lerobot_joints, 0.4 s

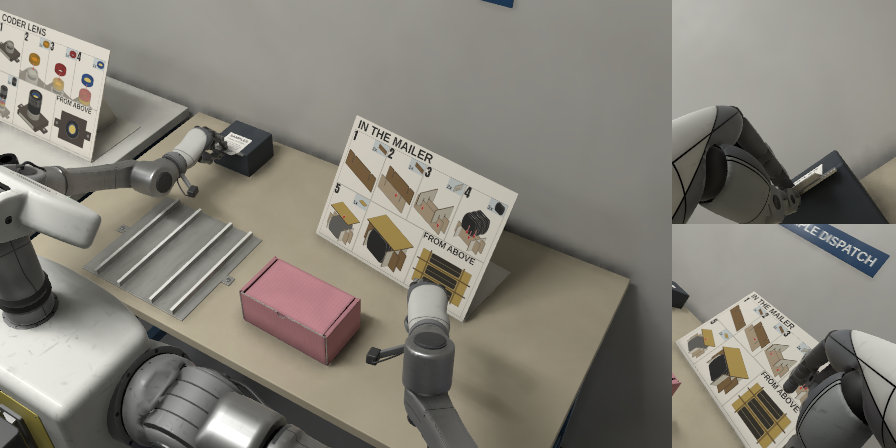R joints 10 86 -40 127 -14 -19 90, 556 -316 197, 45 21 -87, 79 36 50, 46, tips 12 9 134, 16 94 135, 7 47 80, -11 43 71. L joints 48 49 -68 46 -85 -24 170, 867 398 79, 75 0 -67, -67 1 -75, 0, tips 18 -46 133, 17 -59 135, 7 -47 73, -11 -44 64. Torso joints 798. Base. Camera -270 -674 1257, 61 40 -68, 53 -85 -1
{"right_j1.pos": 10.3, "right_j2.pos": 86.4, "right_j3.pos": -40.1, "right_j4.pos": 126.5, "right_j5.pos": -14.3, "right_j6.pos": -18.8, "right_j7.pos": 90.2, "right_grip.pos": 44, "right_thumb_x.pos": 11.7, "right_thumb_y.pos": 8.7, "right_thumb_z.pos": 133.9, "right_index_x.pos": 16.3, "right_index_y.pos": 93.6, "right_index_z.pos": 135.4, "right_middle_x.pos": 6.8, "right_middle_y.pos": 47.3, "right_middle_z.pos": 80.3, "right_ring_x.pos": -10.7, "right_ring_y.pos": 43.4, "right_ring_z.pos": 71.4, "left_j1.pos": 48.1, "left_j2.pos": 49.1, "left_j3.pos": -68.1, "left_j4.pos": 46.4, "left_j5.pos": -84.8, "left_j6.pos": -23.7, "left_j7.pos": 170.3, "left_grip.pos": 0, "left_thumb_x.pos": 17.9, "left_thumb_y.pos": -46.4, "left_thumb_z.pos": 133.0, "left_index_x.pos": 17.5, "left_index_y.pos": -58.9, "left_index_z.pos": 135.3, "left_middle_x.pos": 7.0, "left_middle_y.pos": -47.3, "left_middle_z.pos": 72.5, "left_ring_x.pos": -10.9, "left_ring_y.pos": -44.4, "left_ring_z.pos": 64.0, "t1.pos": 797.7, "forward.pos": 0.0, "left.pos": 0.0, "turn_left.pos": 0.0}

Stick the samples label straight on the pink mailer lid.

{"right_j1.pos": 17.4, "right_j2.pos": 82.1, "right_j3.pos": -45.4, "right_j4.pos": 118.4, "right_j5.pos": -13.5, "right_j6.pos": 0.8, "right_j7.pos": 82.8, "right_grip.pos": 44, "right_thumb_x.pos": 11.9, "right_thumb_y.pos": 8.5, "right_thumb_z.pos": 133.9, "right_index_x.pos": 16.3, "right_index_y.pos": 93.4, "right_index_z.pos": 135.5, "right_middle_x.pos": 6.8, "right_middle_y.pos": 47.5, "right_middle_z.pos": 80.5, "right_ring_x.pos": -10.7, "right_ring_y.pos": 43.5, "right_ring_z.pos": 71.1, "left_j1.pos": 45.8, "left_j2.pos": 52.3, "left_j3.pos": -64.3, "left_j4.pos": 54.1, "left_j5.pos": -76.9, "left_j6.pos": -22.3, "left_j7.pos": 159.5, "left_grip.pos": 0, "left_thumb_x.pos": 18.9, "left_thumb_y.pos": -61.9, "left_thumb_z.pos": 126.3, "left_index_x.pos": 21.5, "left_index_y.pos": -38.0, "left_index_z.pos": 126.2, "left_middle_x.pos": 7.0, "left_middle_y.pos": -48.4, "left_middle_z.pos": 67.6, "left_ring_x.pos": -11.0, "left_ring_y.pos": -46.0, "left_ring_z.pos": 60.0, "t1.pos": 797.6, "forward.pos": 0.0, "left.pos": 0.0, "turn_left.pos": 0.0}
